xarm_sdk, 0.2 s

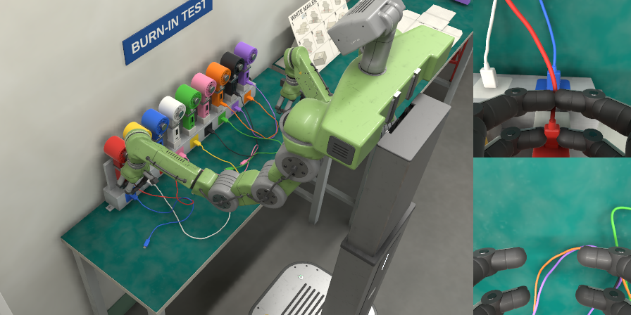R 423 -341 112, 0 0 -100, 0 100 0, 39, tips 19 -27 131, 18 27 130, -18 27 130, -18 -27 131. L 630 302 103, 25 -2 -97, -1 100 -2, 0, tips 19 8 130, 18 -5 129, -18 -12 132, -18 12 132. Base. Camera -344 1065 1531, 40 -56 -73, -79 -61 3
right.set_servo_cartesian([423.2, -341.2, 111.6, -179.8, 0.0, 179.9])
right.set_gripper_position(260)
right.move_thumb(18.6, -27.1, 130.9)
right.move_index(18.4, 27.4, 130.4)
right.move_middle(-18.4, 27.3, 130.4)
right.move_ring(-18.4, -27.0, 130.6)
left.set_servo_cartesian([630.0, 301.7, 103.0, -179.0, 14.2, -179.5])
left.set_gripper_position(0)
left.move_thumb(19.0, 7.7, 130.2)
left.move_index(18.4, -4.9, 129.3)
left.move_middle(-18.4, -11.6, 131.7)
left.move_ring(-18.4, 11.9, 131.9)
base.move(0.0, 0.0, 0.0)

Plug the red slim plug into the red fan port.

right.set_servo_cartesian([425.0, -341.3, 110.7, -179.8, -0.2, 179.8])
right.set_gripper_position(258)
right.move_thumb(18.6, -27.5, 131.2)
right.move_index(18.4, 27.2, 130.3)
right.move_middle(-18.4, 27.9, 130.7)
right.move_ring(-18.4, -27.0, 130.4)
left.set_servo_cartesian([642.8, 301.9, 105.1, -179.3, 14.2, -179.7])
left.move_thumb(18.7, -13.1, 112.0)
left.move_index(18.4, 24.1, 102.1)
left.move_middle(-18.4, 23.7, 99.8)
left.move_ring(-18.4, -24.2, 99.4)
